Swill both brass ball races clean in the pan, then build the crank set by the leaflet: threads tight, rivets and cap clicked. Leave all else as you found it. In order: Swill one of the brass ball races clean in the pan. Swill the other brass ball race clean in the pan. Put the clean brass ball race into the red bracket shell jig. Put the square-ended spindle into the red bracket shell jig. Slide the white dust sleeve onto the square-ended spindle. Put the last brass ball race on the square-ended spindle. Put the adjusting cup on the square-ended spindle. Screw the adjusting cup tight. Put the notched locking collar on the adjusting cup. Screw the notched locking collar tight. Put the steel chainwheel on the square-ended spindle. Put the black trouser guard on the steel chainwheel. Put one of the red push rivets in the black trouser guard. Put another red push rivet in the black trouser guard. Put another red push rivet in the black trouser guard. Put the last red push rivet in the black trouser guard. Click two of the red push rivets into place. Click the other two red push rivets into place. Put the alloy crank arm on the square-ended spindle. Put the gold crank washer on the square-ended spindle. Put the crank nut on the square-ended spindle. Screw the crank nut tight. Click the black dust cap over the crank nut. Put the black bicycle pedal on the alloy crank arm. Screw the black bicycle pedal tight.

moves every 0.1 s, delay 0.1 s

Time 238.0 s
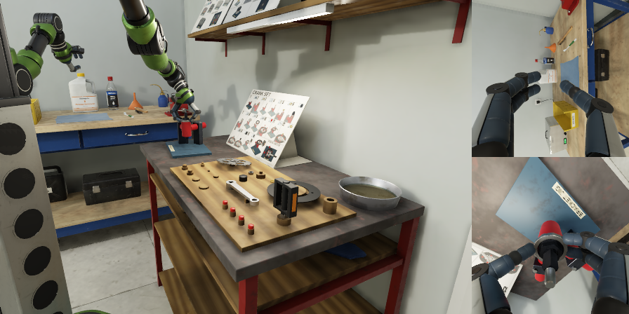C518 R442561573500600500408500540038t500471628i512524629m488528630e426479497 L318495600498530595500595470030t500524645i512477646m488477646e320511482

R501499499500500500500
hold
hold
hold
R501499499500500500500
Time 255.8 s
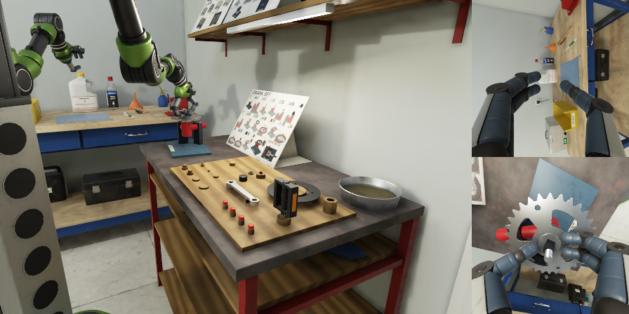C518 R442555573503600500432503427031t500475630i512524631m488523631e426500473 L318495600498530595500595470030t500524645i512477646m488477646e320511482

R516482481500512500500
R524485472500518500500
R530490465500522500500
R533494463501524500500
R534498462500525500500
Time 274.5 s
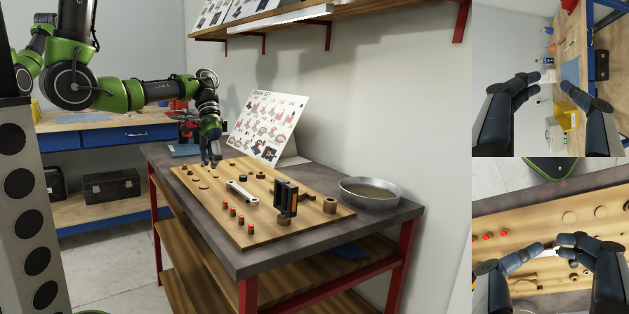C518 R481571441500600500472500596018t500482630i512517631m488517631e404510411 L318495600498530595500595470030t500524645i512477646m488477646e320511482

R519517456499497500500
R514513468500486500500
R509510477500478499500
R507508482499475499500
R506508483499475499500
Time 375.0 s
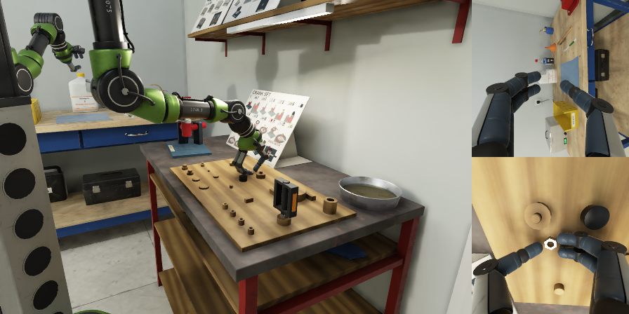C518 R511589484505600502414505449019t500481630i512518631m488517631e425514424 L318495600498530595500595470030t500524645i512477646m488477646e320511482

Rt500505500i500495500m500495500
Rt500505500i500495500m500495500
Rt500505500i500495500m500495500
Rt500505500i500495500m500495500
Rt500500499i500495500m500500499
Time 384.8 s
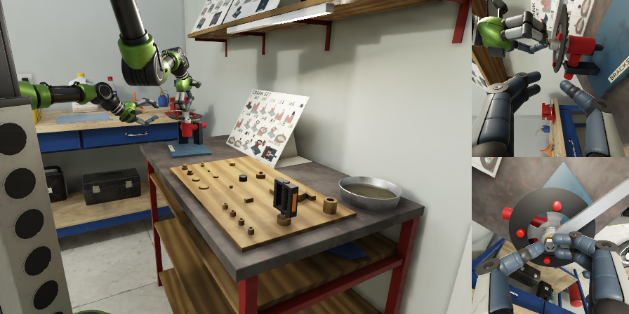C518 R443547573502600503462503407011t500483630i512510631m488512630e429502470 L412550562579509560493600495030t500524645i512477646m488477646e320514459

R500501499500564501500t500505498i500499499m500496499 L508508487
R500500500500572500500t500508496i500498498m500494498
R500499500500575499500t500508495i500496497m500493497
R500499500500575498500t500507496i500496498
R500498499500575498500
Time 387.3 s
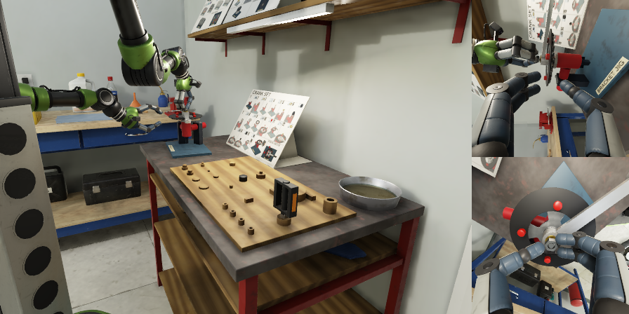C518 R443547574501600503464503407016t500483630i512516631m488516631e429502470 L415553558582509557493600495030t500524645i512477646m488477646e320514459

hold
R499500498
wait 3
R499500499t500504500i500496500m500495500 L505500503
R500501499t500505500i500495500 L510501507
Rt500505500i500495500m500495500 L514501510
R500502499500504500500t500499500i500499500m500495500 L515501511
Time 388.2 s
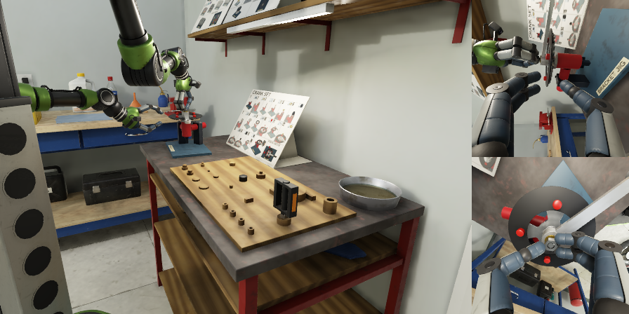C518 R442547574501600503464503407011t500485630i512513631m488513631e429502470 L417553559582508557493600495030t500524645i512477646m488477646e322514461

R500502498499523500500m500495499 L514501510
R499502498499545500500t500504497i500497498m500498498 L513501509
R500500498500564500500t500509496i500495498m500498498 L512501508
R500499499500572500500t500510495i500495497m500498498 L511500508
R500499498501574499500t500510495i500494497m500497498 L511500507
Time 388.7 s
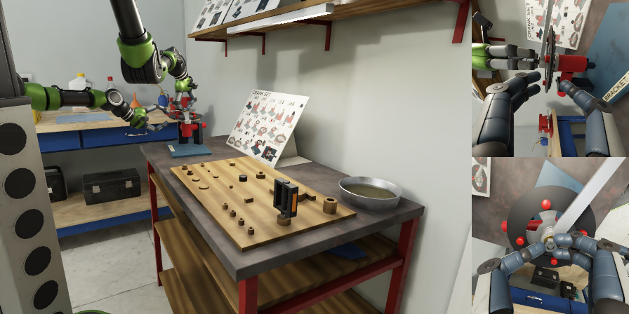C518 R442548573501600501425501434009t500485629i512512631m488510630e426498476 L422554564582509557493600495030t500524645i512477646m488477646e326513466

R500499498500575499500 L511499506t500496500i500503500m500503500
R499499498500575498500t500508496 L508500504t500495500i500504500m500504500
R499498498499571499500t500506497i500496498 Lt500495500
R499497498499551499500t500502499i500498499m500499499 L502500501t500495500i500504500m500504500
R500497498499529499500t500499500i500501500m500501500 L501500501t500495500i500504500m500504500
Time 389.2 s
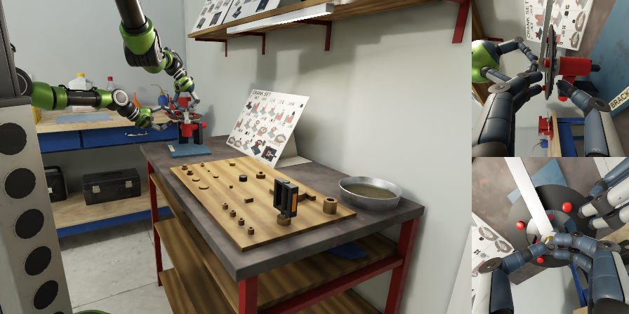C518 R443548573502600500405502530008t500486629i512513630m488510630e425483494 L426554566582508557493600495021t500519645i512481646m488481646e329513469

R500497498t500498500i500502500m500502500 Lt500495500i500504500m500504500
R500496497500499500500t500497500i500503500m500503500 L501499500t500495500i500504500m500504500
R499497498500477500500 L501499499t500495500i500504500m500504500
R499498498500454500500 L502499499t500495500i500504500m500504500
R500499498500437500500m500503500 L502499500t500499500i500504501m500504501
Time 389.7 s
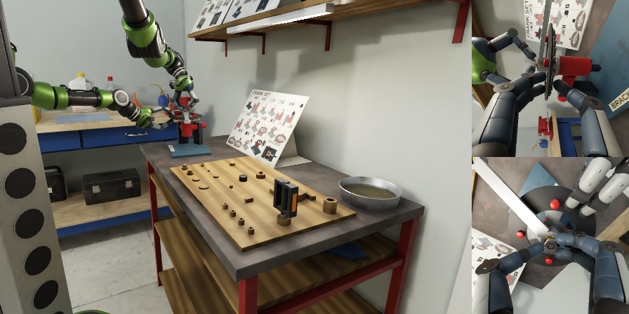C518 R442548573502600499406502534015t500482630i512516631m488513630e425485492 L427554566582509557493600495008t500512646i512486646m488486646e329513470

R500499498500429499500t500501500 Lt500501500i500504501m500504501
R501499499500426499500 Lt500497499i500501500m500501500
R501499499501425499500 Lt500492497i500502498m500502498
R501499499501426500500t500501499 Lt500488495i500505497m500505497
R500499499501430500500t500501500i500496500m500496501 Lt500487494i500508496m500508496
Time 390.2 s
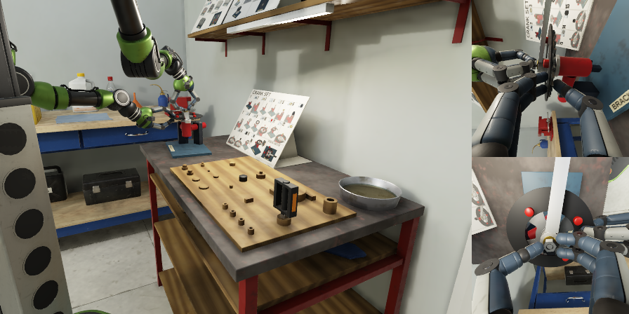C518 R442548573501600500420501439017t500482630i512516631m488516630e426499475 L427554567582508557493600495005t500510645i512488647m488488647e329513470

R500499499502449499500i500495500 Lt500489495
Ri500495500m500495500 Lm500509496
R500501499i500495500m500495500 Li500508497
R500501499500501500500i500495500m500495500
R500501499500523501500i500495500m500500499
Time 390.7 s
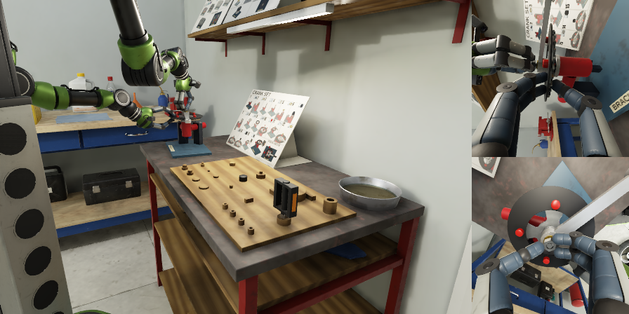C518 R442548573502600503464503407011t500483630i512510631m488511631e429502470 L427554567582508557493600495004t500509645i512488646m488488646e330513470

R500501499500546501500i500499500m500498499
R500501499500564500500t500504498i500499499m500497498
R500500500500571499500t500507496i500498497m500494497
R500499500500574499500t500509495i500496497m500493497
R500498499500575499500t500507496
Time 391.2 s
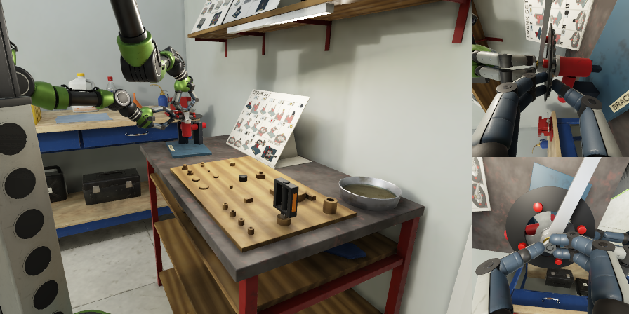C518 R442548573501600501413501451007t500484629i512507630m488510630e425496479 L427554567582508557493600495004t500509645i512488646m488488646e329513470

R500498499500575499500
R500497498500571499500t500505498i500497499m500496498
R501497498499552498500t500502499i500499499m500499499
R501496497t500499500i500501500m500501500 Lt500490496
Rt500498500i500502500m500502500
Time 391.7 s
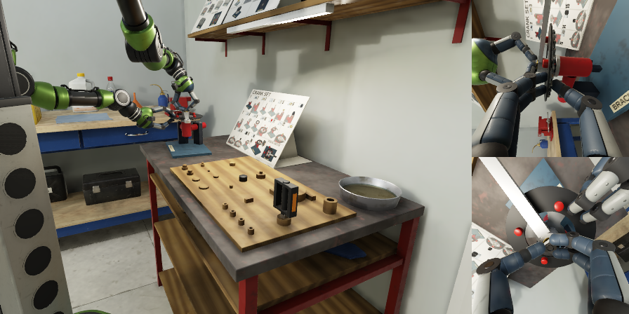C518 R442548573502600500409502541008t500484629i512508630m488510631e425481495 L427554567582508557493600495004t500509645i512488646m488488646e329513470

R500496498499499500500t500497500i500503500m500503500
R500496499500478501500
R499497499500455501500t500499499i500502499
R500499498500436500500t500502499
R500499498500428499500
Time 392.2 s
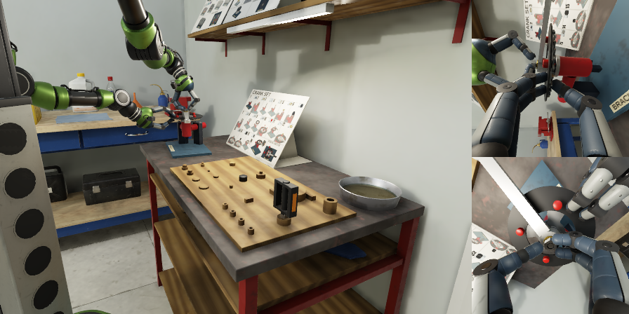C518 R442548574502600499402502518014t500481628i512511630m488514631e425488488 L427554567582508557493600495004t500509645i512488646m488488646e329513470

R500499498501426499500t500501501i500504501m500503500 Li500509497
R500499498501426499500
R500499498501426500500i500504501
R501499499501430499500
R501499500502449500500t500501500
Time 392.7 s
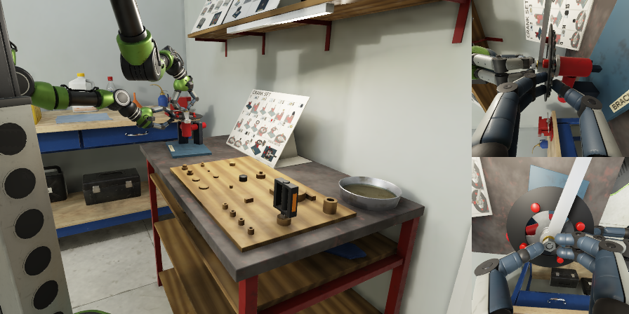C518 R442548573501600500434501425016t500482629i512515630m488516631e427500472 L427554567582508557493600495004t500509645i512489646m488488646e329513470

R501499500502471500500 Li500509496
R500499500
hold
hold
hold
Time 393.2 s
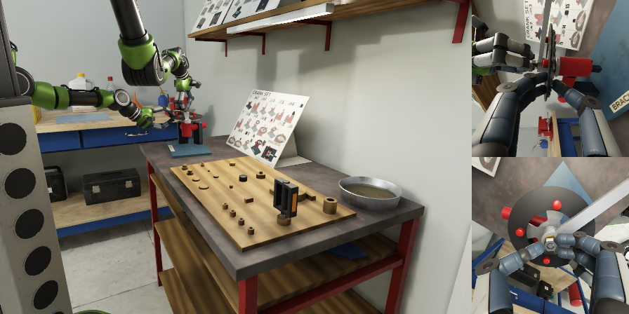C518 R442547574501600502465503407016t500483629i512516630m488516631e429502470 L427554567582508557493600495004t500509645i512489646m488488646e329513470

Rt500505500i500495500m500495500
R500501499500501500500
Rt500499500i500495500m500495500
R499502499500504500500i500499500
R499502498500523500500t500504498i500499499m500498499
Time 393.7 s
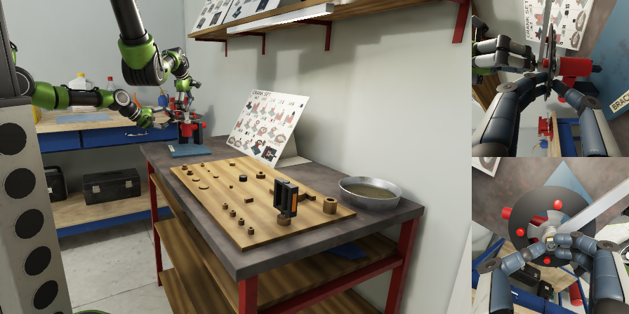C518 R442548574501600502463503407011t500484629i512512631m488512631e429502470 L427554567582508557493600495004t500509645i512489646m488488646e329513470

R500502498500546500500t500508496i500498498m500497498
R500501499500564500500t500510495i500496497m500496497
R500500499500572500500t500509496m500495497
R500500499500574499500t500508497
R499500499500575499500t500507497i500495498m500494497
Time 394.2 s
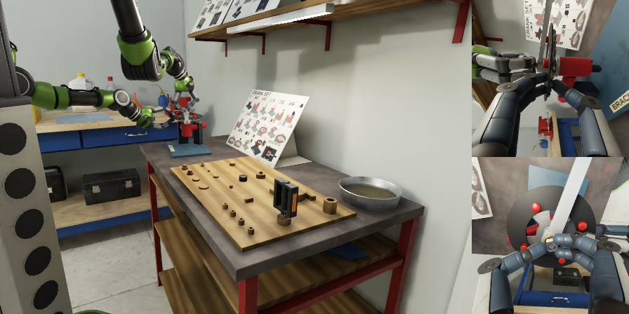C518 R443548573501600501408501461009t500486628i512512630m488513631e425496479 L427554567582508557493600495004t500509645i512489646m488488646e329513470

R500500499500575499500
R500500498499572499500t500505498i500496499m500495498
R500499498499552498500t500502499i500499499m500498499
R500498498t500499500i500501500m500501500
R500498498499511499500t500498500i500502500m500502500 Lt500490496
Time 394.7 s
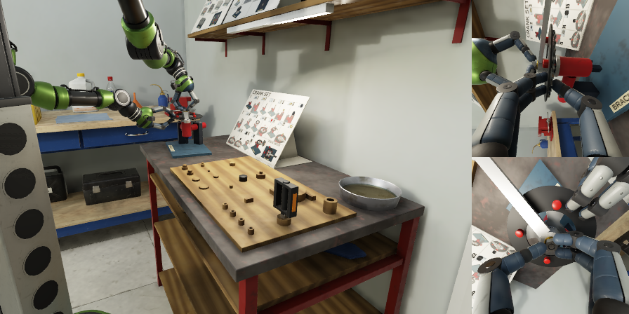C518 R443548573503600499410503543011t500485629i512513630m488514631e425481495 L427554567582509557493600495004t500509645i512489646m488488646e329513470

R500498498499500500500t500498500i500502500m500503500
R499498498500478500500i500502500m500502500
R499498499500455500500
R499499498500436500500
R500498498500428500500
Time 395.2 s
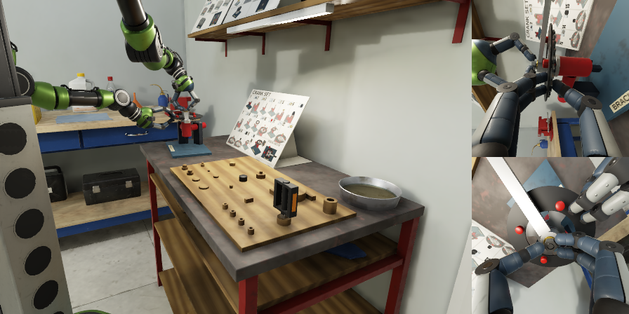C518 R442548574502600500400502509015t500483629i512515630m488516631e425488489 L427554567582509557493600495004t500509645i512489646m488488646e329513470

R500499498500426499500
R501498498501426499500
R501499499501426499500
R501499499502430500500t500499501i500496501m500495500
R500499500502449500500
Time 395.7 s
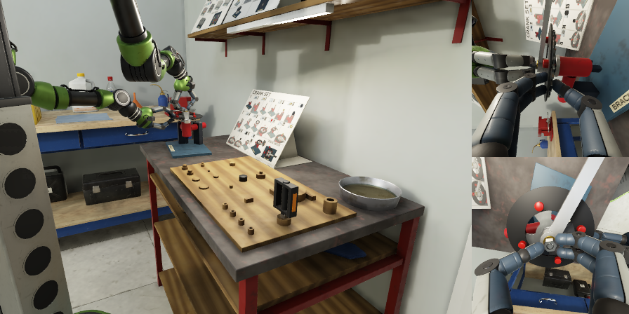C518 R442548573501600500442501419015t500483629i512514630m488515631e427500472 L427554567582509557493600495004t500509645i512489646m488488646e329513470

R501500500502472500500i500495500m500495499
R500500500501489500500i500495500m500495500
R500501499500501500500i500499500m500495500
R500501499500523500500t500502499i500499499m500500499
R500501499500546500500t500505498i500497498m500498498
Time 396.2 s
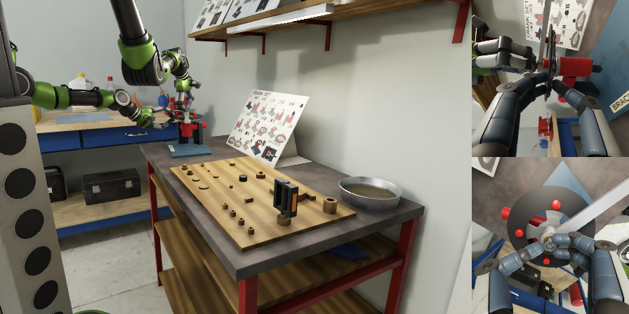C518 R442548573501600502459502409011t500482630i512510631m488510631e428501470 L427554567582508557493600495004t500509645i512489646m488488646e330513470

R500501499500564500500t500507496i500495497m500496497
R500500499500572500500t500507496m500495497 Lm500509496
R500499499500574499500i500495498
R500499499500575499500m500494497
R501499499500575498500
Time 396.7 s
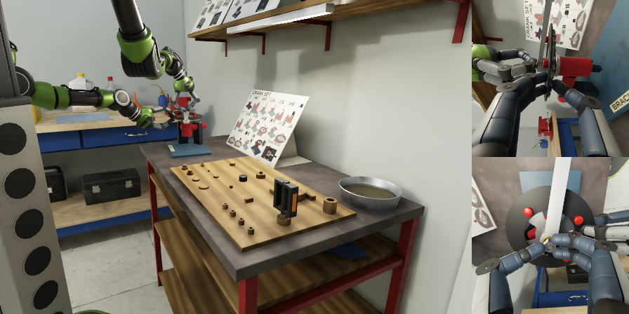C518 R442548573501600501402501481008t500484628i512510630m488510630e425493483 L427554567582508557493600495004t500509645i512489646m488488646e330513470

R501499498499571498500t500504498i500496498m500496498
R501498498499552498500t500502499i500499499m500499499
R501498498499529499500t500499500i500501500m500501500
R501497498t500498500i500502500m500502500
R500497498499499500500t500498500i500502500m500502500
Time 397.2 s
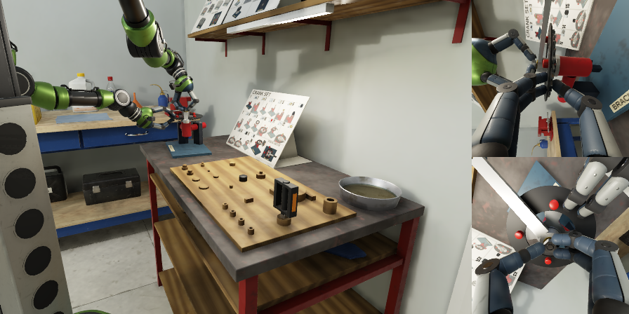C518 R442548574503600499411503545011t500483628i512511630m488511630e425480496 L427554567582509557493600495004t500509645i512489646m488489646e329513470

R500497498500478500500
R500498498500455500500t500501500i500501500
R500499498500436500500t500502500
R500499498500428500500
R500499498500426499500i500503500m500503500
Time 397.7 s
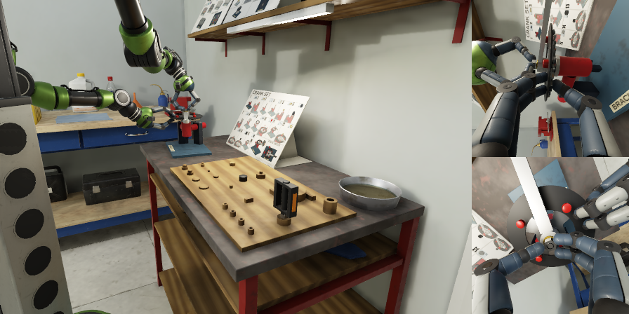C518 R442548574502600500401502488012t500483628i512513630m488513630e425491485 L427554567582508557493600495004t500509645i512489646m488489646e329513470

R500499498501426499500
R500499499501426499500i500503500m500503500
R501499499502430500500
R501498500502449500500
hold
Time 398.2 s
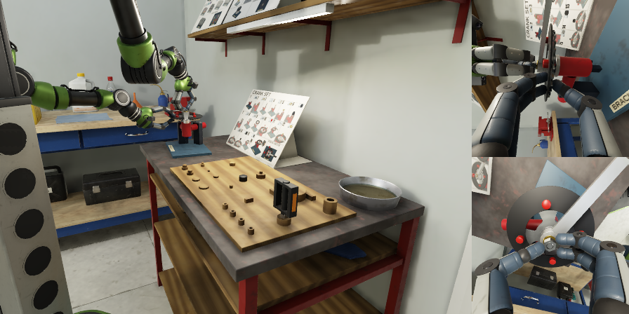C518 R442548573501600501455502411015t500483628i512516630m488516630e428501471 L427554567582509557493600495004t500509645i512489646m488489646e329513470

R500499500501489500500t500500501
hold
hold
hold
Rt500500499 Li500509496
hold
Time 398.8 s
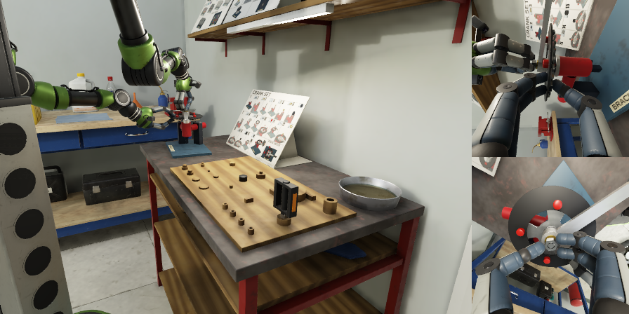C518 R442548574501600502464502407015t500483628i512516630m488516630e429502470 L427554567582509557493600495004t500509645i512489646m488489646e329513470

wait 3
Rt500504501i500496500m500495500
R500501498
Rt500499501i500496500
R500502498500504500500i500495500m500500501 Lt500490496
R500502498500523500500t500501500i500501500m500499500
R499502498500546500500t500506498i500500499m500498499
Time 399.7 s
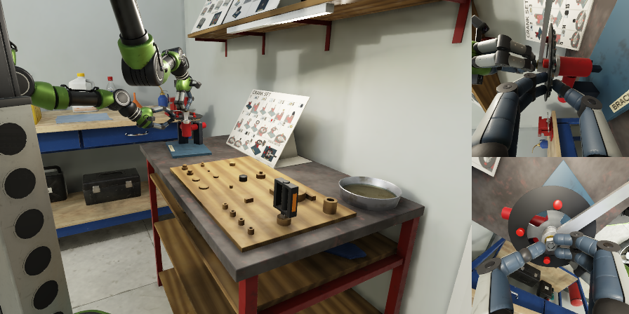C518 R443548574501600502462502408011t500483630i512511630m488513631e429501470 L427554567582508557493600495004t500509645i512489646m488489646e329513470

R499500499500564500500t500508496i500498498m500496497
R499499500500572500500t500509495i500495498m500494497
R500499499500574499500m500495498
R500499499500575499500
R500499499500575498500m500497498
